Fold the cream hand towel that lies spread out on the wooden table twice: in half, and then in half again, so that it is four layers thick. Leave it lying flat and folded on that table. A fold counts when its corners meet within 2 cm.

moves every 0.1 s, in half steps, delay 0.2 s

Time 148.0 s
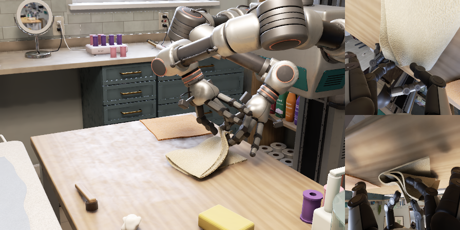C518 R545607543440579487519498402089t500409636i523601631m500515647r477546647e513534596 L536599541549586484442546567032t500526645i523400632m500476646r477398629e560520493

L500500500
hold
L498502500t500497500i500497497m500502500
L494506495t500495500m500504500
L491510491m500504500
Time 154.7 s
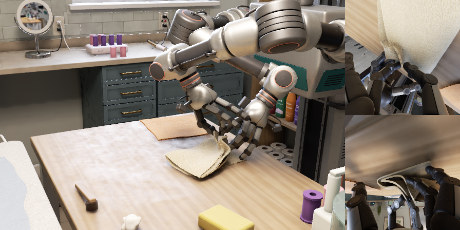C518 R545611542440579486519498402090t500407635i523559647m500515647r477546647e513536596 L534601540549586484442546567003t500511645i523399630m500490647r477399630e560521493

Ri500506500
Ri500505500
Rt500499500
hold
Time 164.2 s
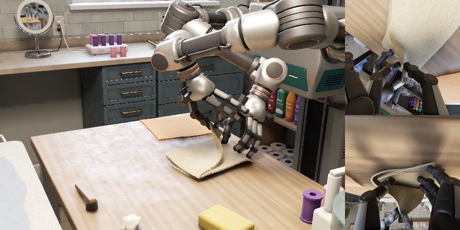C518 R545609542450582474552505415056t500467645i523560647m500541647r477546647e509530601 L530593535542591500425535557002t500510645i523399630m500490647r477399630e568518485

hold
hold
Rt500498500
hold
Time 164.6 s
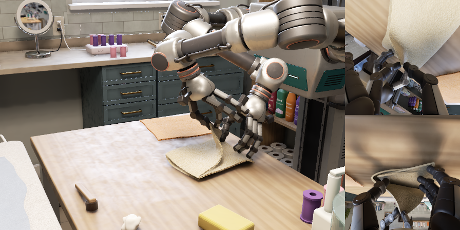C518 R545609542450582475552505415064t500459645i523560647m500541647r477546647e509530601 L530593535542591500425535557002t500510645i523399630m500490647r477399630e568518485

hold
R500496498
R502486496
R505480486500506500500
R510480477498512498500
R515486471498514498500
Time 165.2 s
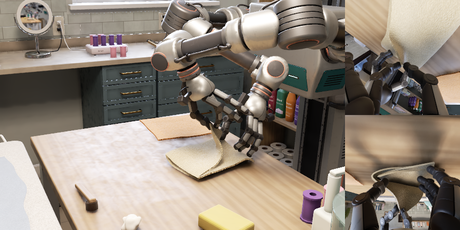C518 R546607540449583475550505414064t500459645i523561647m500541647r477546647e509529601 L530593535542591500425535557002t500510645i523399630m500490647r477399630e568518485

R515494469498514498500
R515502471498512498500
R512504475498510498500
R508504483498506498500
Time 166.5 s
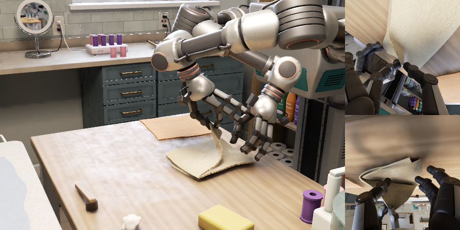C518 R550606531448583481538502408042t500472646i523561647m500531647r477546647e517532594 L530593535542591500425535557002t500510645i523399630m500490647r477399630e568518485

hold
hold
hold
hold
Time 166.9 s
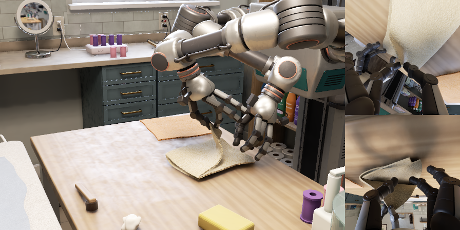C518 R550606531448583481538502408021t500483645i523561647m500522647r477546647e517532594 L530593535542591500425535557002t500510645i523399630m500490647r477399630e568518485

R500510502
R498520504
R498520504
R498514504
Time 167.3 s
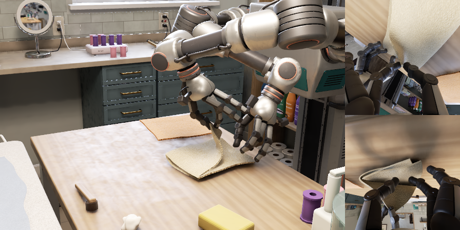C518 R550608532448583481538502408020t500483645i523561647m500521647r477546647e517533594 L530593535542591500425535557002t500510645i523399630m500490647r477399630e568518485

R499508506
R497504508
R497502510
R497500512e491492507
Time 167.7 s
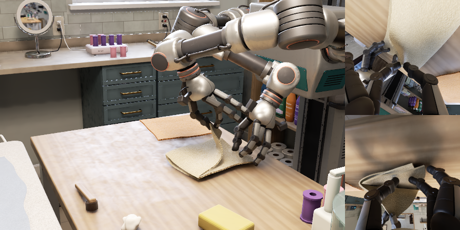C518 R550610533448583481538502408020t500483645i523561647m500521647r477546647e516534594 L530593535542591500425535557002t500510645i523399630m500490647r477399630e568518485

R497500514e491492507
R497500514e491496507
R497500512e491496507
R495500510
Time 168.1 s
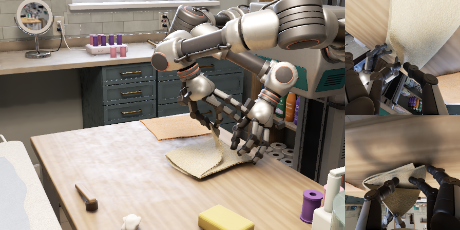C518 R549610536448583481538502408020t500484645i523561647m500521647r477546647e514533596 L530593535542591500425535557002t500510645i523399630m500490647r477399630e568518485

R497500506
hold
hold
hold
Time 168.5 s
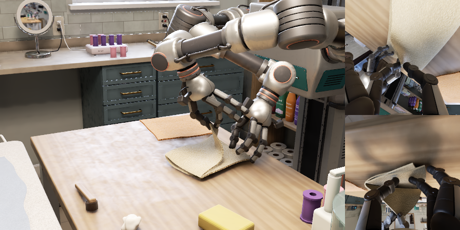C518 R548610537448583481538502408020t500484645i523561647m500521647r477546647e514532596 L530593535542591500425535557002t500510645i523399630m500490647r477399630e568518485

hold
R500492504500502496500
R499482506503502492500
R501478512503506484500
R500482518506510476500
R500488524506512472500
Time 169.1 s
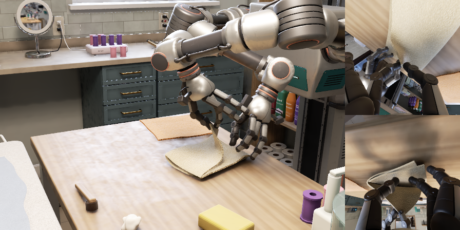C518 R549607539455588484535501406020t500484645i523561647m500521647r477546647e511532599 L530593535542591500425534557002t500510645i523399630m500490647r477399630e568518485

R499494516506508482500
hold
R500500500
R500500500500500500500
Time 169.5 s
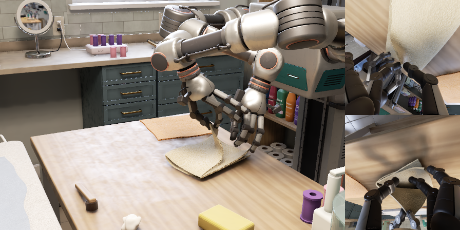C518 R549606542464593489531500405020t500484645i523561647m500521647r477546647e506533604 L530593535542591500425535557002t500510645i523399630m500490647r477399630e568518485

hold
Rm500505500
Rm500513501
Rm500517502
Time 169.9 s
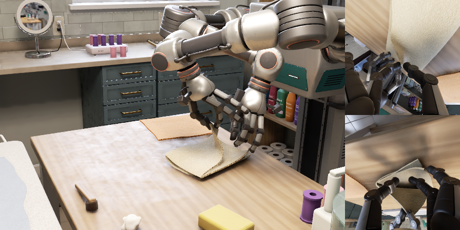C518 R549606542464593489531500405021t500484645i523561647m500522647r477546647e506533604 L530593535542591500425535557002t500510645i523399630m500490647r477399630e568518485

Rm500517502
Rm500517501
Rm500517500
Rm500518499
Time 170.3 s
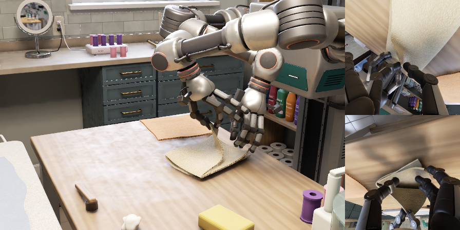C518 R549606542464593489531500405040t500484645i523561647m500541649r477546647e506533604 L530593535542591500425535557002t500510645i523399630m500490647r477399630e568518485

Rm500518498
Rm500518496
Rm500517495
Rm500517494
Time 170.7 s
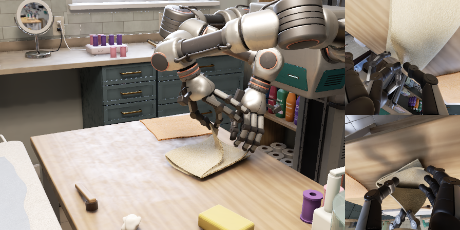C518 R549606542464593489531500405061t500484645i523561647m500563647r477546647e506533604 L530593535542591500425535557002t500510645i523399630m500490647r477399630e568518485

Rm500513496
Rm500509497
Rm500507498
R506498505m500507498
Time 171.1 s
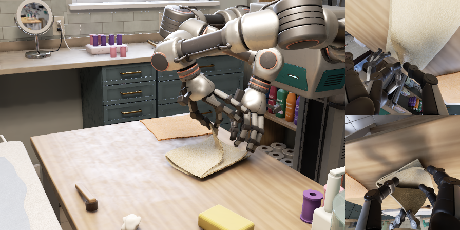C518 R549606542464593489531500405078t500484645i523561647m500580642r477546647e506533604 L530593535542591500425535557002t500510645i523399630m500490647r477399630e568518485

R511498509500502496500m500506498
R509500515503506486500m500507497
R502502522506510476500m500507496
R494508524509512469500m500506496
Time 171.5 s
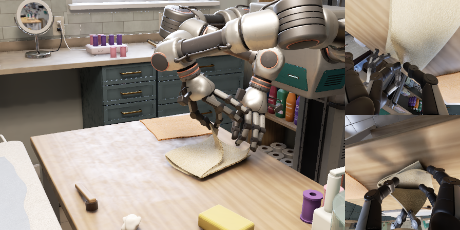C518 R550605544468594490529500404087t500484645i523561647m500588639r477546647e505534605 L530593535542591500425534557002t500510645i523399630m500490647r477399630e568518485

R486518521509514467500
R487522515506510476500
R491522509503506488500
R494518503
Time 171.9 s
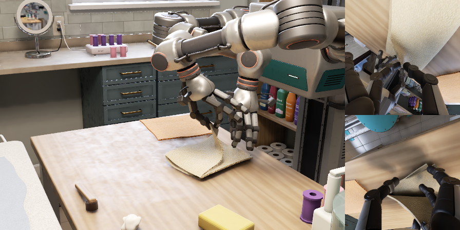C518 R549609549489599497520500402092t500484645i523561647m500594636r477546647e498540613 L530593535542591500425535557002t500510645i523399630m500490647r477399630e568518485

R498514500
R500510500
R500510500
R498508500
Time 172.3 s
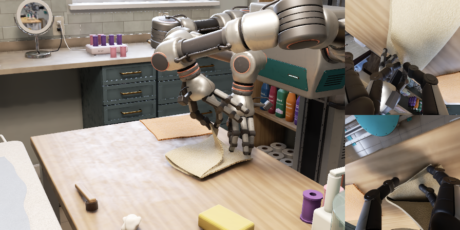C518 R548612549490599498519500402092t500484645i523561647m500594635r477546647e497542614 L530593535542591500425534557002t500510645i523399630m500490647r477399630e568518485

hold
hold
Rr500487500
Rr500487501
hold
